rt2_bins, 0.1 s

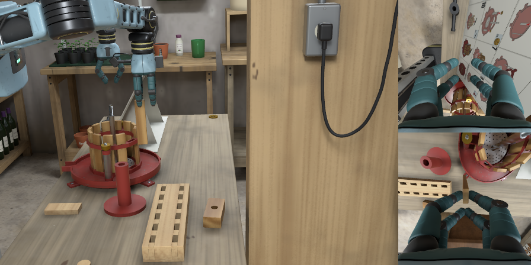R 460 -120 261, 1 0 -100, 12 99 0, 4, tips 19 -8 131, 19 12 131, -19 6 130, -19 -5 130. L 362 339 231, 0 0 -100, 100 -1 0, 21, tips 18 19 131, 19 -18 131, -19 -19 131, -19 19 131. Base. Camera 387 -1365 596, 16 93 -33, 98 -18 -3

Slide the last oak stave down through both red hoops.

0 123 142 134 129 128 163 255 128 128 128 128 128 128 128 128 128 128 128 128 128 128 128 128 128 128 205 128 128 128 128 128 128 128 128 128 128 128 128 128 128 128
